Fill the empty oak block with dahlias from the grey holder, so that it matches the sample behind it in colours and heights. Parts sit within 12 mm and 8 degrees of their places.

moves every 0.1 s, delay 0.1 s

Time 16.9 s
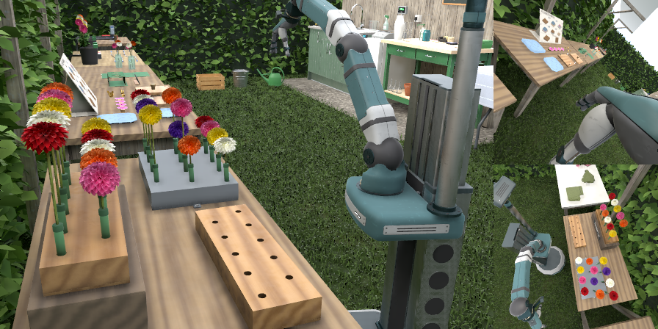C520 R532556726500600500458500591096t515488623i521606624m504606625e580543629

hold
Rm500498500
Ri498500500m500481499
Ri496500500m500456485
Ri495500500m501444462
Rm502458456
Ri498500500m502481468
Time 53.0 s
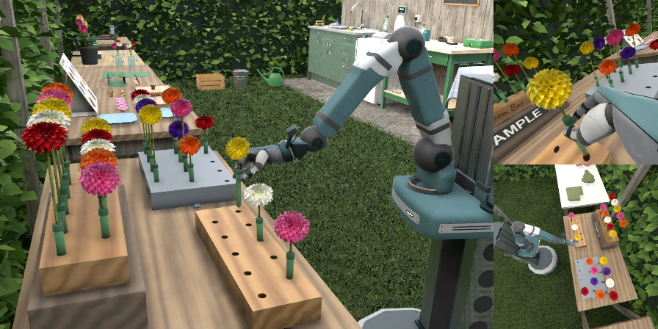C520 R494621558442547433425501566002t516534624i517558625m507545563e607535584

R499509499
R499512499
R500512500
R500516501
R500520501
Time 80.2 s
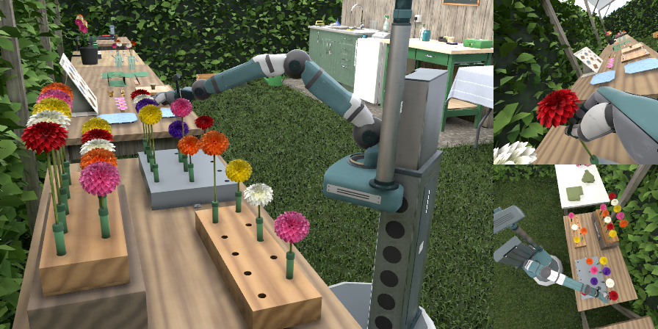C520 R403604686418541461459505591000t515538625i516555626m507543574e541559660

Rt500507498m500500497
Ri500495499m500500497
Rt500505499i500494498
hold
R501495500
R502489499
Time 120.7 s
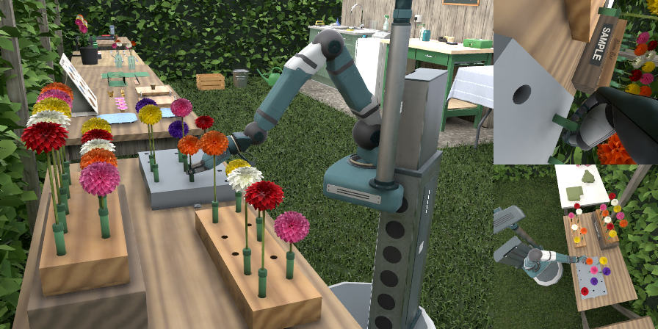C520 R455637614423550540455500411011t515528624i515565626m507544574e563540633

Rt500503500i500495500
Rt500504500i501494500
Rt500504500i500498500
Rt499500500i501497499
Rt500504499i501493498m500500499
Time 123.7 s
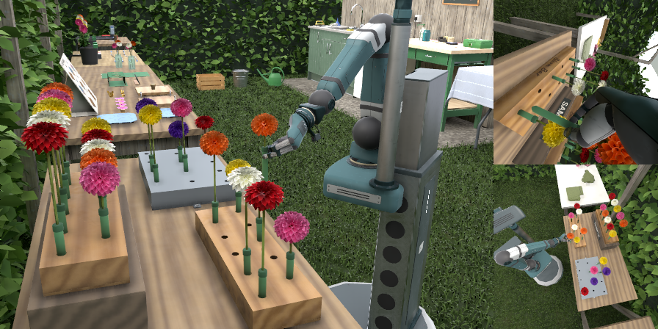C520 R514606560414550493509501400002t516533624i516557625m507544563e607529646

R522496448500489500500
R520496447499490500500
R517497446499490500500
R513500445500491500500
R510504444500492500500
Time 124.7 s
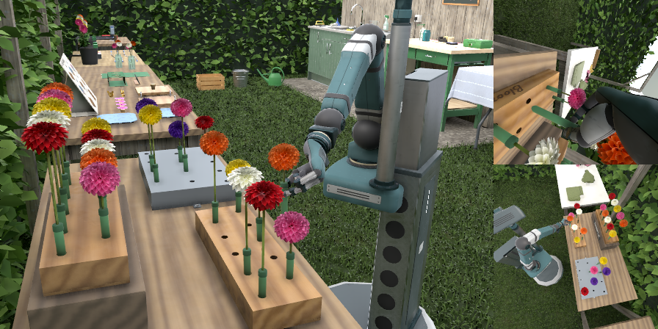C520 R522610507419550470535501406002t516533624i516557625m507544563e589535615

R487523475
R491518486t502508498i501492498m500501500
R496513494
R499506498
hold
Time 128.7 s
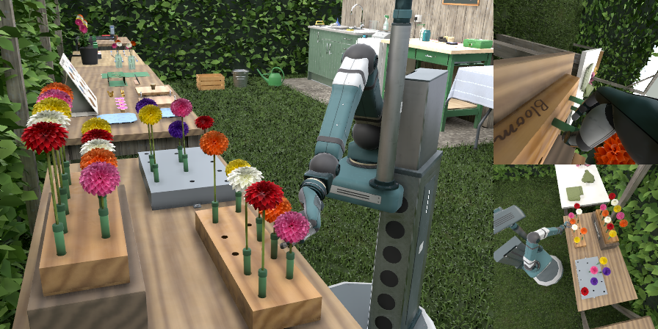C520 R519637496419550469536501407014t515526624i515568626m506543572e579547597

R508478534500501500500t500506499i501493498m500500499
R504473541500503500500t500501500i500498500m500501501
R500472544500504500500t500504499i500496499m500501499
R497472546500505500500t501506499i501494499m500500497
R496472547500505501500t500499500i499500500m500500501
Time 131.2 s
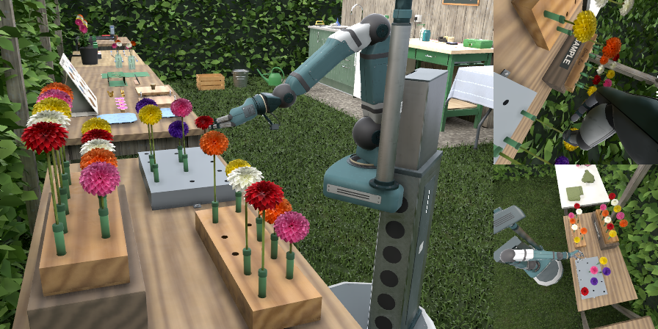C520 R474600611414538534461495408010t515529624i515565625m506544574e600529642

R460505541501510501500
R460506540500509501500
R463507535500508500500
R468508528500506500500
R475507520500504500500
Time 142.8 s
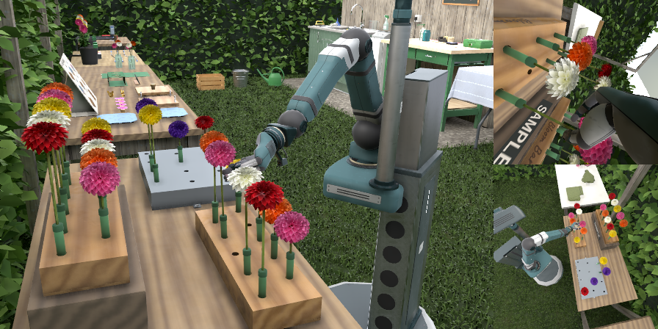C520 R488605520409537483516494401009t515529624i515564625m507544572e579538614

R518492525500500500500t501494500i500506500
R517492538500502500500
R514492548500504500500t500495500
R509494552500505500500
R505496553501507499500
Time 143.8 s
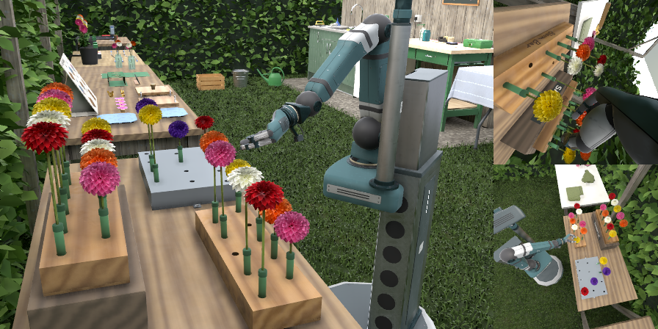C520 R497600567408539500498495400019t515523624i515571625m507544574e601529641

R482507553501512498500
R482508553501513497500
R483509553500513497500
R484511554500513498500
R484511554501513498500
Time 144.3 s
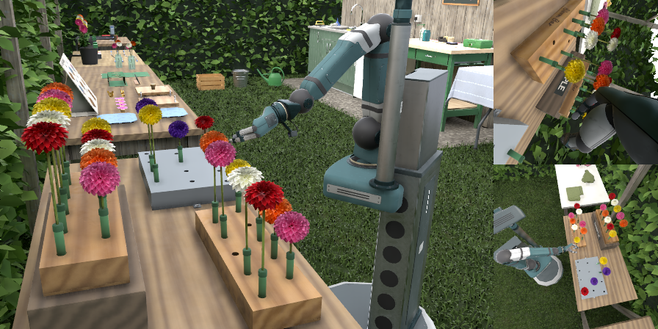C520 R490604592411543518478496403019t515523624i515571625m507544574e606529644

R484511554501513497500
R484512553500514497500
R484513554500514498500
R484515553500513498500
R483517552500513498500
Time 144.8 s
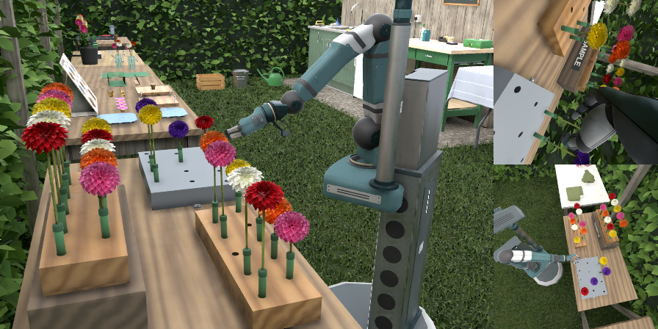C520 R483612623421547540453498412019t515523624i515571625m507544574e603529643

R483519552500513498500
R483520552500512498500
R484520551500512499500
R483521551500512499500
R483521551500511499500
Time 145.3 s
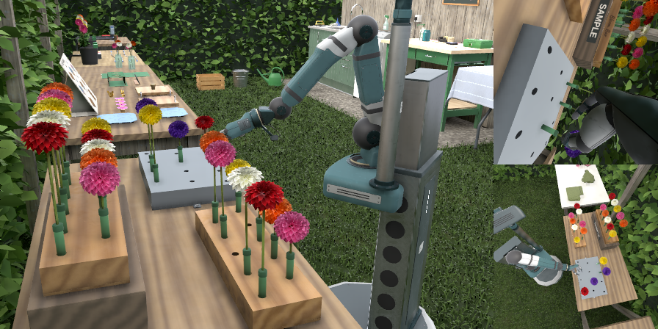C520 R475622649434549556435499424019t515523624i515571625m507544574e591530643

R483522550500511499500
R483522550500510500500
R483521550500510500500
R483519546500509500500
R484515539500507500500
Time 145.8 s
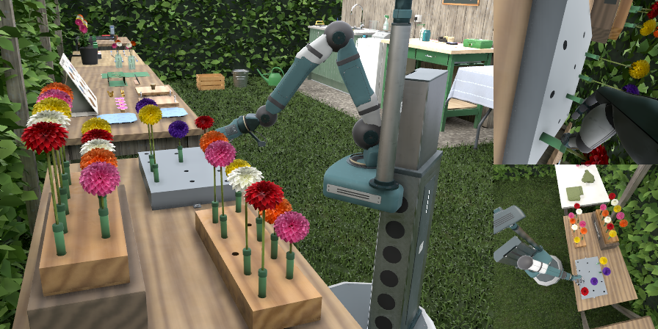C520 R466634675446550567422500437019t515523624i515571625m507544574e573535649

R487510529501505500500
R490505519501503500500
R494502511500502500500
R497501505
hold
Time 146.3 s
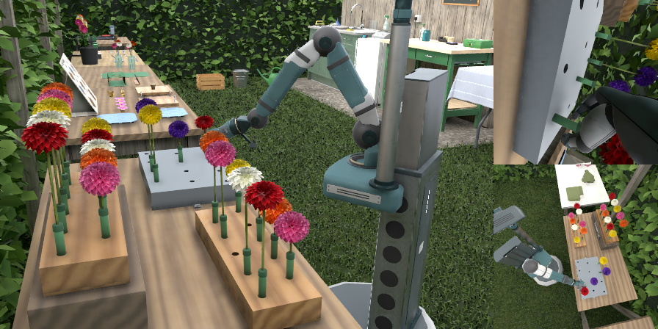C520 R461637686451550571418500443019t515523624i515571625m507544574e564539653

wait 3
R500500499t500503500i500497500
R500500498t500507499i500493499m500500498
Rt500505500i500495500m500500501
Ri500495500
R500500500500500500500t500502501i500497501
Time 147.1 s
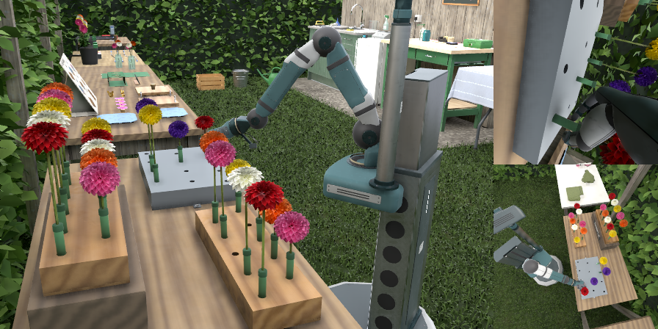C520 R461637686450550571418500443012t515528624i515566625m507544573e564540653

Rt500503500i500495500
Rt500504500i500494500
Rt500505500i501494500
Ri501494500
Rt500502500i500497499m500500499
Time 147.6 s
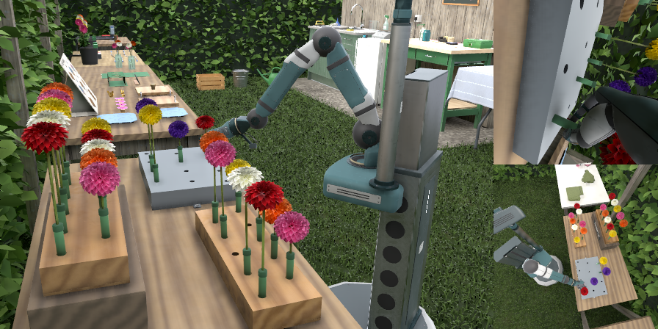C520 R461637686450550571418500443005t515531624i516560626m507544575e564540653

Rt501505498i501493497m500500497
R500500500t501509497i502491496
R501495500m500500497
R501489500t500510497i501491497m500500497
R502480499m500500497
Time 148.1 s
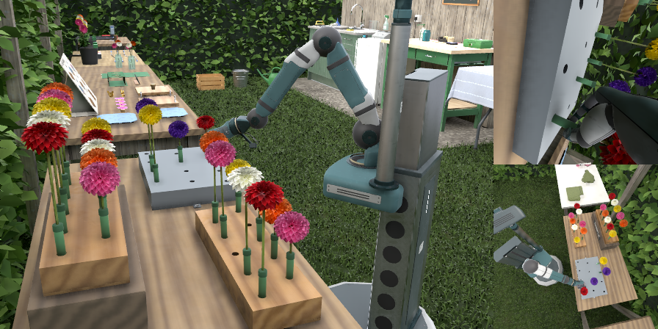C520 R461637686450550571418500443004t516532624i516558625m507544572e565539653

R502471499m500500497
R502467499t501509498m500500497
R501467497500499500500
R504469488500498500500m500500497
R508471478500496500500
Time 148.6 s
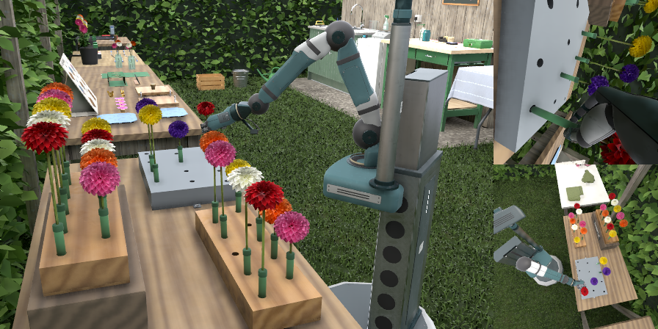C520 R462622685450550571418500442003t515533624i516557625m507544567e575534651

R512474467500494500500m500500497
R515477458500492500500
R518483452500490500500
R520488449500490500500i501492498m500501498
R521493448500489500500
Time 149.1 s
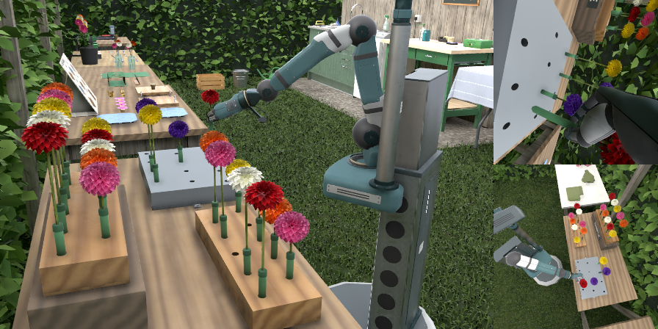C520 R468609666442550564426500433002t515533624i516557625m507544564e592530645

R521496447500488500500
R520498447500488500500
R520500446499488500500
R519502446499487499500
R518503445500487499500
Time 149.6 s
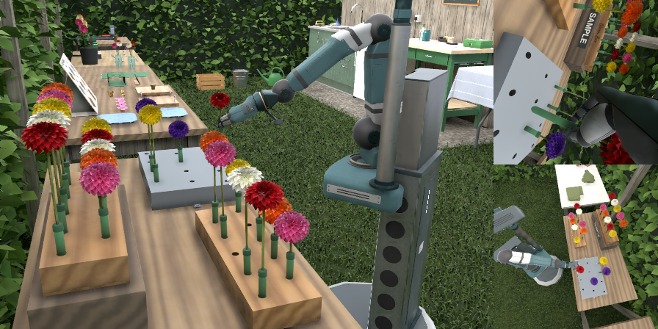C520 R478607641430549552440500420003t515533624i516557625m507545562e605529644

R517503445500486500500
R517503444500486500500
R518503444500486500500
R519502444499486500500
R522501446499486500500
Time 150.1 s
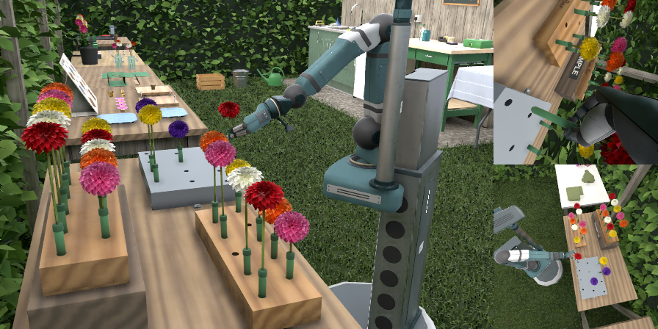C520 R488608609419550532464501407003t515533624i516557625m507545562e608529645

R525500447500486500500
R529499448500486499500
R531498451500486499500
R533498451500486500500
R533499451499486500500
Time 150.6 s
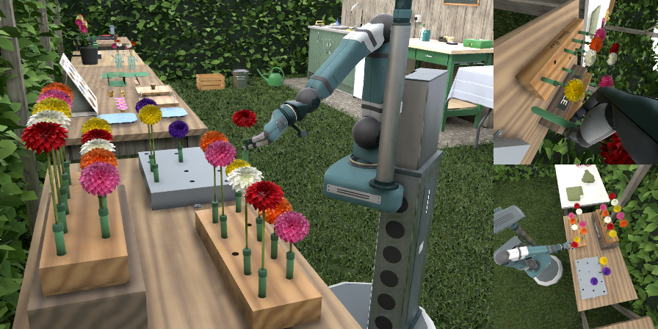C520 R499608584414550513486501401003t516533624i516557625m507545562e608529646

R529501451499487500500
R524503451500488500500
R514506453500490500500
R503510456500493500500
R491516458499496500500
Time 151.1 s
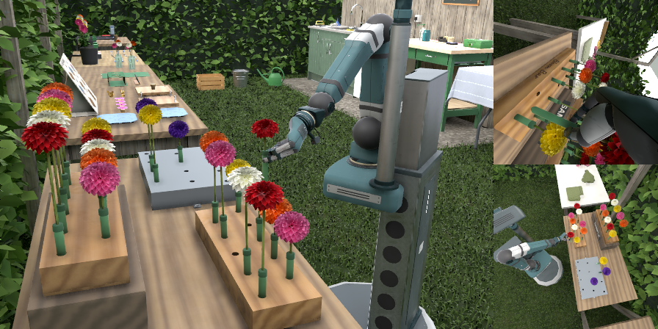C520 R513608556414550492510501401002t515533624i516557625m507545562e603529642

R482520461499498500500
R479522467500499500500
R480521476
R486517486
R493512493
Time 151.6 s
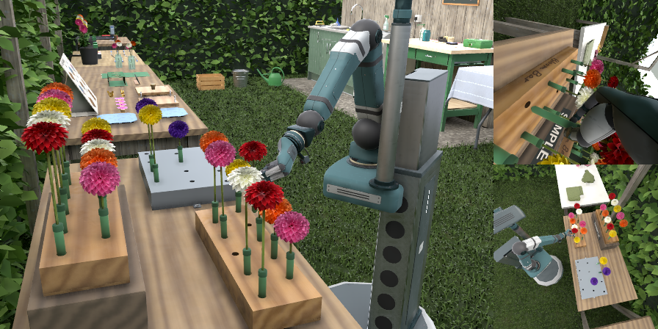C520 R505617539414550488514501401002t515533624i516557625m507545562e588533625

hold
R500502500
R500500500
hold
hold
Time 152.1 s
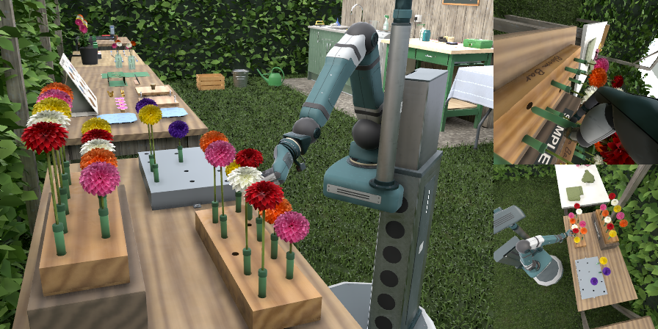C520 R502622537414550488514501401002t515533624i516557625m507545562e585534621

hold
R499502499
R498504498
R498505497
R499505497
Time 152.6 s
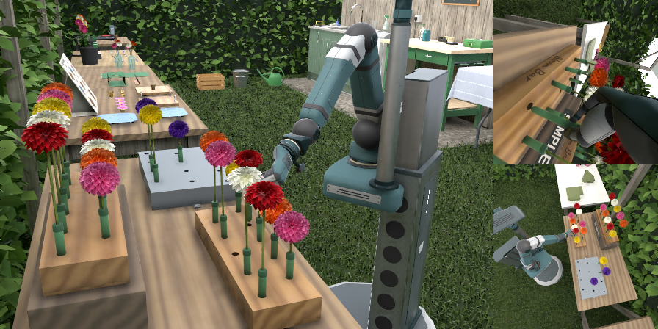C520 R501622536414550488514501401002t515533624i516557625m507545562e584535620

R500508499
R500511500
R500515500
R500520500
R501522501
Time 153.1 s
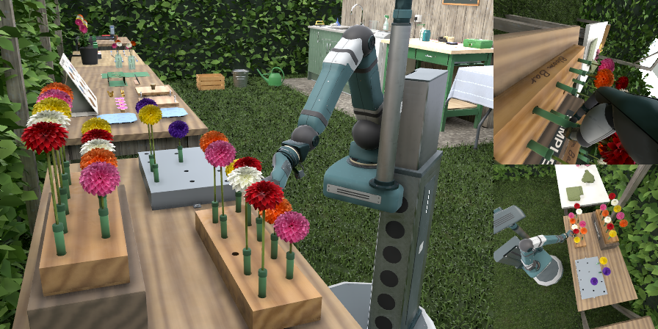C520 R501628535414550488514501401002t515533624i516557625m507545562e581536617

R503521502
R503516502
R501511501
R500505501
hold
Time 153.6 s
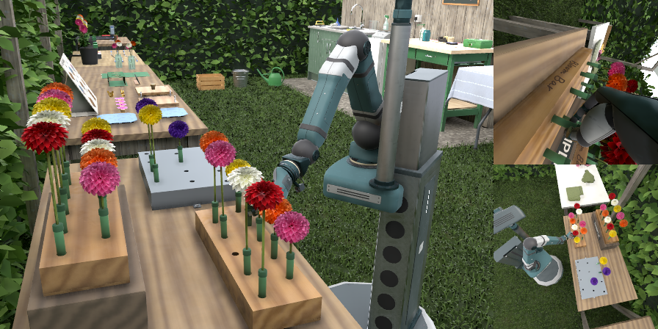C520 R502637536414550488514500401002t515533624i516557625m507545562e577539613

Rt502509497
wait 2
Rt501504499i501496499
Rt500500501i500499500
Rt500498500i500502500
Rt500496500i499504500
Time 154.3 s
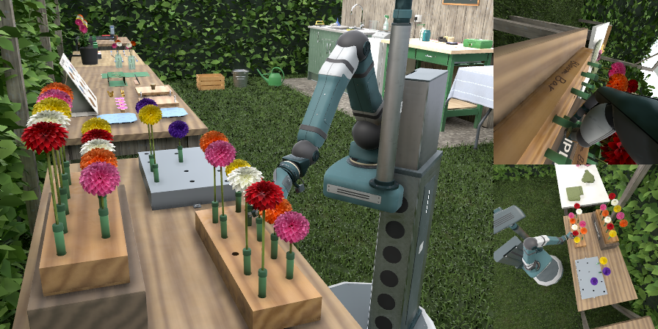C520 R502638536414550488514500401003t515533624i516558626m507545562e577540613

Rt500492499i499510499m500500502
Rt500492500m500497504
Rt500497500i500506500m500500505
Rm500498506
R503499500m499500507
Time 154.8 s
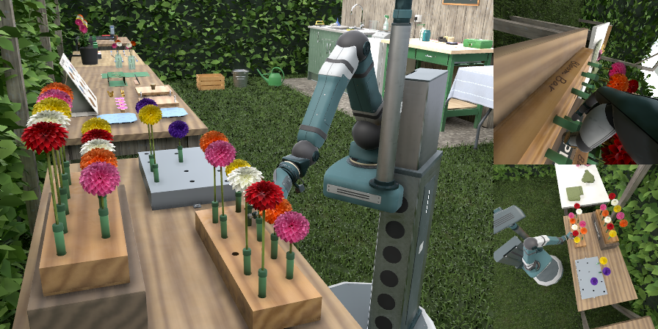C520 R502638536414550488514501401015t515525624i515567625m507543566e577540612

R508498501500499500500
R515497505500498500500m499501504
R522495511500498500500
R521493521t500502500i500497500
R514491532500502500500t501506499i501493499m500500499
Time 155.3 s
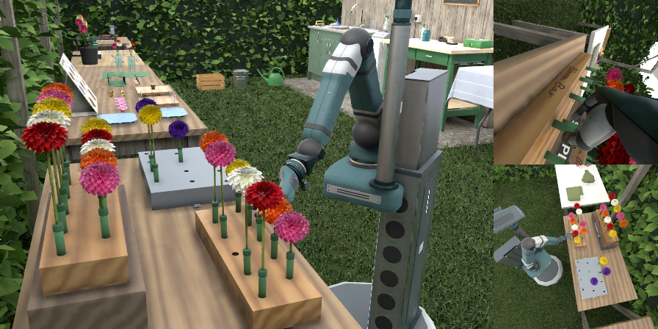C520 R508637538415550486516501401015t515526624i515568626m506543573e581537615

R503492542500505500500t500501500i500498499m500500501
R493493548500508500500t500505499i500495498m500500499
R483493550499511500500t500499501i499502501m500500501
R476493550499512500500i499502501
R471493547500513500500
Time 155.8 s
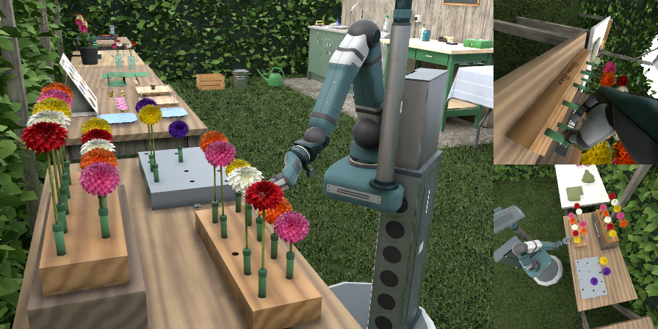C520 R509632560413550495505500400007t515531624i516563624m506543573e588532628

R466492545500513501500t500499500
R461490540499513501500
R456488535499513501500
R452485529499511501500
R450482525499510502500
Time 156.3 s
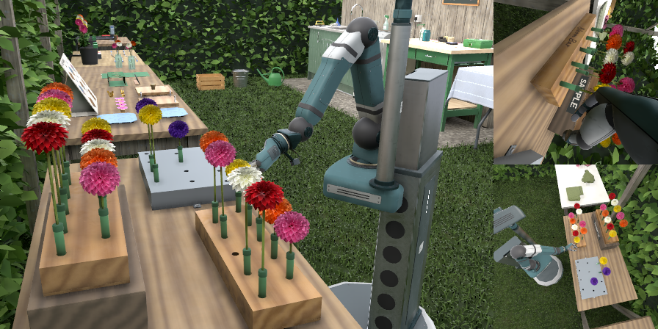C520 R493628581414549512485498401011t515528624i515566625m506543574e587531633

R449481523499509502500
R449481521499508501500
R450480521500508501500
R450479521500508501500
R451480522499507501500
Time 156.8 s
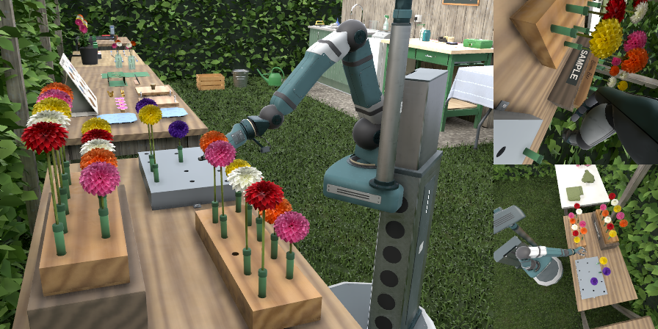C520 R465618595417548527467496406011t515528624i515566625m506543574e579533633

R451480522500507501500
R451481522500506501500
R452482523500506501500
R455486522500506501500
R462492519500505501500
